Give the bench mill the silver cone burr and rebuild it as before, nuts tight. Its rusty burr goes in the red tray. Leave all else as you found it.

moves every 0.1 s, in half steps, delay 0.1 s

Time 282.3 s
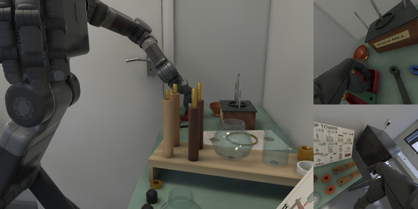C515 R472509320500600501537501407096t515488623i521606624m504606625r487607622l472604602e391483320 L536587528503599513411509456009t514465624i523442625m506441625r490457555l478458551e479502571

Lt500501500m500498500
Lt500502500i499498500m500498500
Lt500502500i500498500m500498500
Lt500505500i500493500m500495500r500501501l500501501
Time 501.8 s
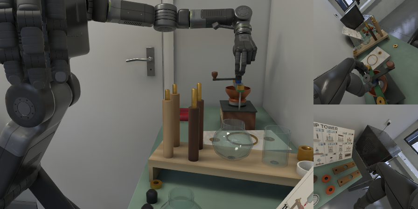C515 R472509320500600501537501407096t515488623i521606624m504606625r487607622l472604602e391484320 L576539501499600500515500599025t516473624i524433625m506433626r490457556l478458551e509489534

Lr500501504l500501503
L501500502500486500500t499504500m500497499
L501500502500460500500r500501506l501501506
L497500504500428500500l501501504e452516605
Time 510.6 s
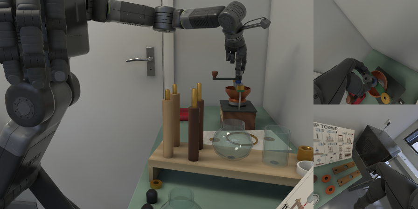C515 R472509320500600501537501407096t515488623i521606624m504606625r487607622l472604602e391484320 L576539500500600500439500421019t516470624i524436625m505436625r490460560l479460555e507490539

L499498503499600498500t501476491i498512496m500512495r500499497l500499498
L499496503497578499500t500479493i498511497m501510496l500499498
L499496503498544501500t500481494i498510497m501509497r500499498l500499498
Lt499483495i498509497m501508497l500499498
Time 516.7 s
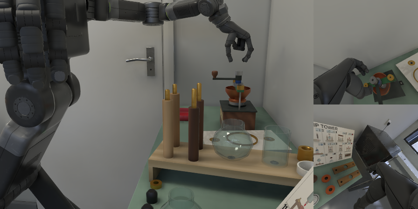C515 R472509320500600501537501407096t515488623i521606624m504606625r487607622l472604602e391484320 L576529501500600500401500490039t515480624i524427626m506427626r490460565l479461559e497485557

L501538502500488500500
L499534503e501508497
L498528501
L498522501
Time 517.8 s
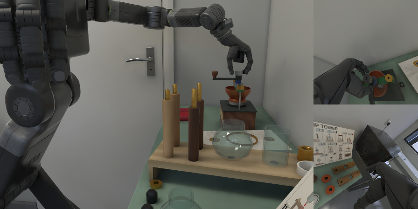C515 R472509320500600501537501407096t515488623i521606624m504606625r487607622l472604602e391484320 L576539501500600500402500482038t515479625i524427626m506427625r490460565l479461559e498488556

Li500506500m500505500
Lt499495500i500506500m500505500
L499500503t499498500i500503500m500502500
L499500503500502500500t500492498i499504499m500503499
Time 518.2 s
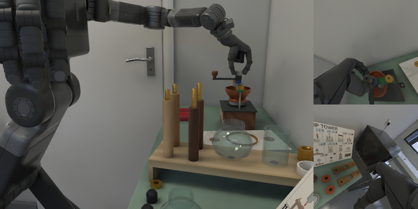C515 R472509320500600501537501407096t515488623i521606624m504606625r487607622l472604602e391484320 L576539501500600500402500480024t515473625i524434626m506434625r490460565l479461559e498488555

L499500503500520500500t502483495i499509497m500507497r500499498l500499498
L499500503500542500500t503474490i498513495m499512495r500500497l501500497
L499498503500566500500
L499498503500578500500t501475491i498514496m499511496r500500497l501499498
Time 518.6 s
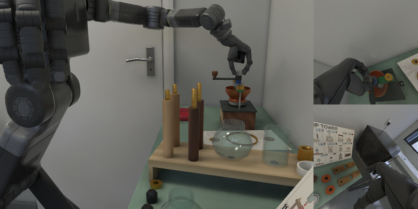C515 R472509320500600501537501407096t515488623i521606624m504606625r487607622l472604602e391484320 L576539501500600500400500497020t517470624i524435625m506436624r490460563l479461557e496488558

L501498502500576500500t499475491i498515496m500511496r500500497l501500498
L500496500499564498500t496476491i498516495l500500498
L500496500499540498500t494478491i498514495m501509496r500500497l500500498e496494506
Lt493480493i498513496m501508497l500500498
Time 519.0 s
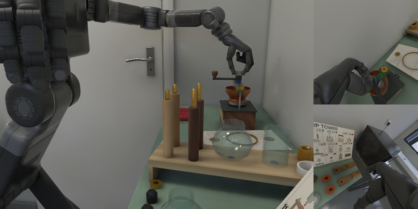C515 R472509320500600500537501407096t515488623i521606624m504606625r487607622l472604602e391484320 L576539501500600500409500542018t521469624i524435625m505437624r490460560l479461555e493488561

Lt492483494i498511496m501507497r500499497l500499498
Lt491484495i498510497m501506498l500499498
Lt490485495m501505498
Lt489485495i499509497r499499499l500499499
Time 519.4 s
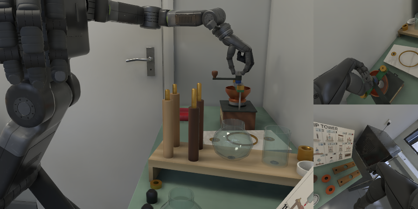C515 R472509320500600501537501407096t515488623i521606624m504606625r487607622l472604602e391484320 L576539501500600500411500545019t521470624i523436625m505437625r490459557l479459552e494487561

L498498501i499508498l500499499
L499498503t491485495r500499499
hold
Lt492486495i500506498r500498499
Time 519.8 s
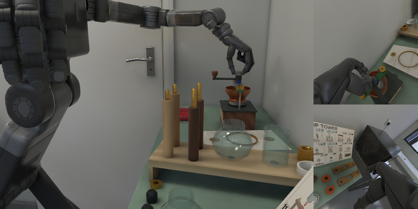C515 R472509320500600501537501407096t515488623i521606624m504606625r487607622l472604602e391484320 L576539500500600500411500545019t517470624i524437625m506436625r490457556l478458551e494487561

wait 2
L500498504501530502500
L500498504501558502500
L500498504500578500500
L503496505497576499500t491485495m501507497
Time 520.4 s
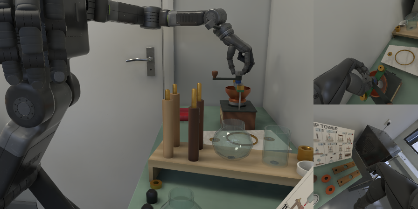C515 R472509319500600501537501407096t515488623i521606624m504606625r487607622l472604602e391484320 L576539500499600501423499564018t518470624i524437625m506436625r490457556l478458551e494488560

L503496505497554499500m501508497
Lt489484494i499506498
L502496504500508500500
Lt488485495m501507498
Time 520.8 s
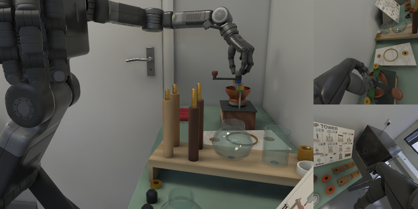C515 R472509320500600501537501407096t515488623i521606624m504606625r487607622l472604602e391484320 L576539500500600500444500583017t521469624i524438625m506436625r490457556l478458551e496490558

hold
Lt494493498i499503500m500504499
Lt500500499i500500501m500501500
L502496504t500501500i500499500m500499500
Lt499502500i500499499m500498499
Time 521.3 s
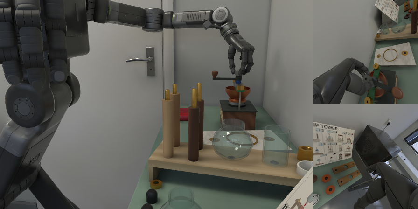C515 R472509320500600501537501407096t515488623i521606624m504606625r487607622l472604602e391484320 L576539501500600500445500583020t523470624i525436626m506435626r490457556l478458551e496490557

Lt498502500i500498499m500497499
Lt498502500i500497500m500497500
Lt496507500i499493500m500494500r500502504l501502502
Lt494508500i499493500r500501503l501503503
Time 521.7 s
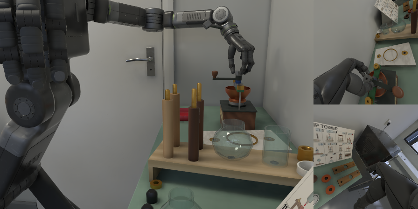C515 R472509320500600501537501407096t515488623i521606624m504606625r487607622l472604602e391484320 L576539501500600500445500584027t521473624i525432625m506431625r490457556l478459551e496490557

Lt494507500i499495500r500502507l500502505
Lt497503500
Lt499500500r500500504l500500502
L500500500r500500502l501500502
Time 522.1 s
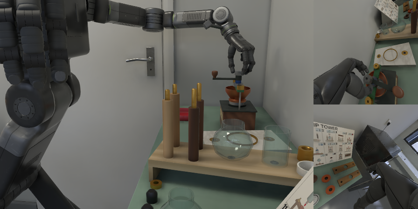C515 R472509320500600501537501407096t515488623i521606624m504606625r487607622l472604602e391484320 L576539501500600500445500584037t516479624i524428625m506427625r490459563l478461556e496490557

Lr500500502
hold
Lt499500500r500500502l500500502
L499498503r500501501
hold
L499496503
hold
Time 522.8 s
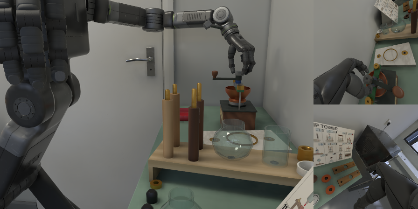C515 R472509320500600501537501407096t515488623i521606624m504606625r487607622l472604602e391484320 L576539501499600500445500584037t515479624i524428625m506427625r490460566l479461559e496490557

L498494501t500504500i500496500m500496500
L498486501t500509500i500490500m500491500
L501476502t500515500i500485500m500486500
L501458502t500516500i500485500m500485500
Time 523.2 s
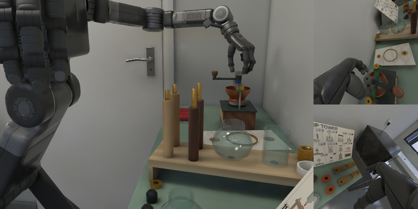C515 R472509320500600501537501407096t515488623i521606624m504606625r487607622l472604602e391484320 L576537501500600500445500584053t515487624i524419625m506419625r490460566l479461559e496489557

L496442502500496500500i500490500
L482434500500488500500
L468436502500480500500e478466533
L453446504500472500500e469468541
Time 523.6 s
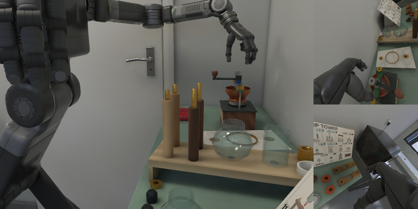C515 R472509320500600501537501407096t515488623i521606624m504606625r487607622l472604602e391484320 L573526501500600500440500580074t515498624i524409625m506409625r490460566l479461559e495484561

L449456504500468500500e462472545
L457470503500472500500
L470482503500480500500
L487488502
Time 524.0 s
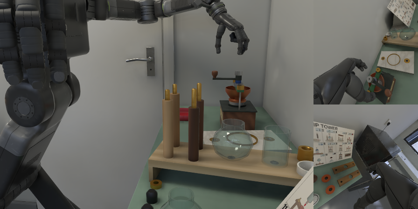C515 R472509320500600501537501407096t515488623i521606624m504606625r487607622l472604602e391484320 L565519501500600500427500568075t515498624i524409625m506409625r490460566l479461559e489480567

L496496500
hold
hold
hold
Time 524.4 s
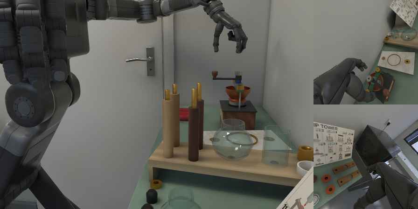C515 R472509320500600501537501407096t515488623i521606624m504606625r487607622l472604602e391484320 L565519501500600500426500567075t515498624i524409625m506409625r490460566l479461559e488480568

hold
hold
hold
hold
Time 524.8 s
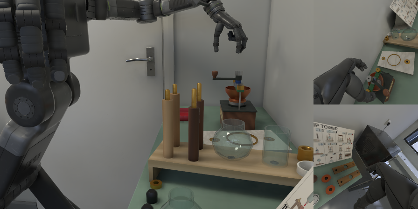C515 R472509320500600501537501407096t515488623i521606624m504606625r487607622l472604602e391484320 L565519501500600500426500567075t515498624i524409625m506409625r490460566l479461559e488480568

hold
hold
hold
hold
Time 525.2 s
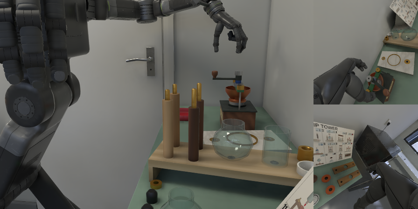C515 R472509320500600501537501407096t515488623i521606624m504606625r487607622l472604602e391484320 L565519501500600500426500567075t515498624i524409625m506409625r490460566l479461559e488480568

done
